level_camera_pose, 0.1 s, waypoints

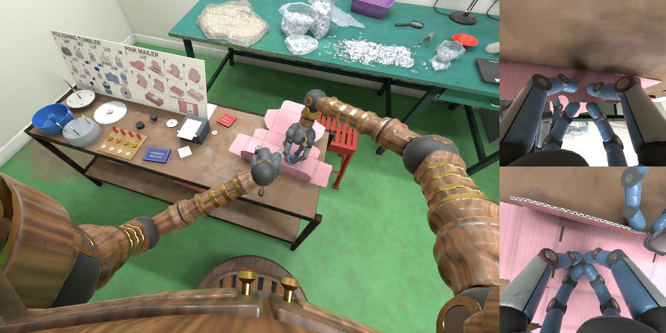R 192 833 552, -21 92 -32, -59 14 79, 13, tips 0 -16 179, 17 0 179, -1 16 178, -13 3 177. L 78 796 519, 13 74 66, -80 47 -38, 25, tips 0 24 176, 28 4 177, 0 -21 175, -25 -2 177. Base. Camera 856, 0 85 52, 100 0 0
R548708388479592468441514579013t500500500i500500500m500500500r500500500 L520699380513574566420547462025t500500500i500500500m500500500r500500500 B500500500

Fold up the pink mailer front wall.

R548711387480592467441516579024t500499500m499511505r482495508 L520701381512579560420543459000t500476485i461496475m500534477r537502474
